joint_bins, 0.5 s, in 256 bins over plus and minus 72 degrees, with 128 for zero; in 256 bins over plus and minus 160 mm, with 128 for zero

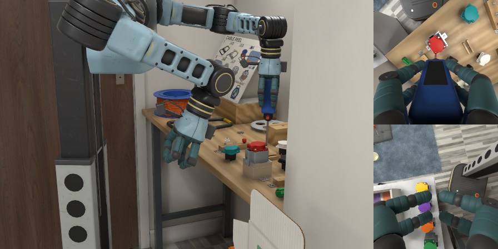R joints 40 97 -70 134 -95 89 116, 202 -375 195, -43 -10 -90, -23 97 0, 9, tips 19 -13 109, 19 12 109, -19 13 109, -19 -13 109. L joints 80 25 -86 94 -99 91 147, 461 54 249, -1 2 -100, 20 98 1, 31, tips 19 24 130, 19 -24 130, -19 -25 130, -19 26 131. Torso joints 828. Base. Camera 293 -1351 575, -6 96 -28, 100 6 -1

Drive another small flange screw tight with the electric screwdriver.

128 128 128 128 128 128 128 20 128 128 128 128 128 128 128 128 128 128 128 128 127 127 129 123 131 128 124 38 128 128 128 128 128 128 128 128 129 128 128 129 128 128 128 128
